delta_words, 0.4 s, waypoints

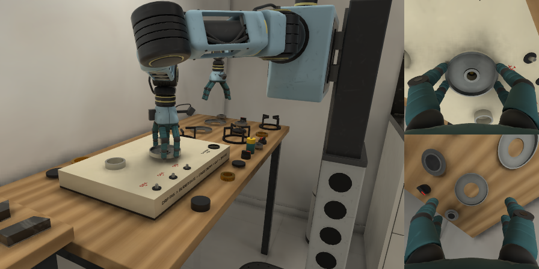R 83 217 1473, 0 100 0, -93 0 -36, 112, tips 19 -66 131, 19 66 131, -19 66 131, -19 -66 131. L -102 281 807, 0 100 0, 38 0 -92, 81, tips 19 49 131, 19 -48 132, -19 -50 131, -19 49 132. Base. Camera 361, 1 28 96, 100 -3 0

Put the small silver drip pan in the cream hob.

R right 0i500500500m500500500r500500500 L down 10 close 15t500482500i502528498m502531498r502469498 B500500500
